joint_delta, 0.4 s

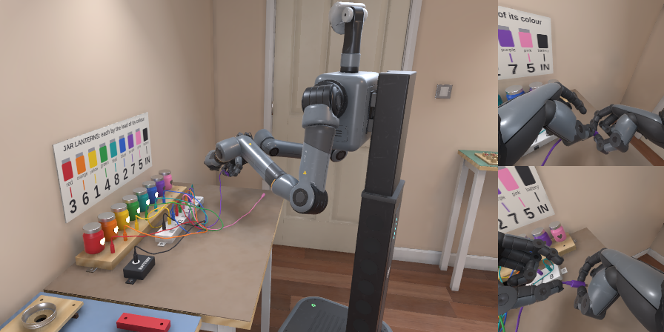R joints 12 15 -51 108 0 -63 99, 495 90 108, 4 71 -71, 91 -31 -26, 0, tips 16 34 107, 25 55 108, 6 45 64, -13 42 57. L joints -10 24 -13 128 36 -55 39, 501 125 164, 9 -69 -72, -100 -5 -7, 9, tips 24 -26 124, 25 -67 125, 6 -35 75, -12 -33 68. Torso joints 727. Base. Camera -283 1255 617, 48 -82 -31, -86 -50 1

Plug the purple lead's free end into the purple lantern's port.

R500500500500500500499501t502507497i500493496m500500500r500500500 L475506492478540549448501t500500500i500500500m500500500r500500500 B500500500
